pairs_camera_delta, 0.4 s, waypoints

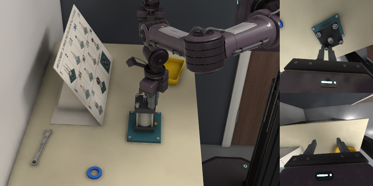R 44 -260 1922, -2 76 65, 100 4 -2, 69. L 45 35 1500, -2 76 65, 55 -54 64, 12. Base. Camera 1995, 2 -76 -65

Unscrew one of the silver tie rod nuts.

R: position x=+0 y=+0 z=+0 | L: position x=-1 y=+0 z=-1 rotation rx=+0.9 ry=-41.8 rz=-35.8 grip=-12 | base forward=+0 left=+0 turn_left=+0.0
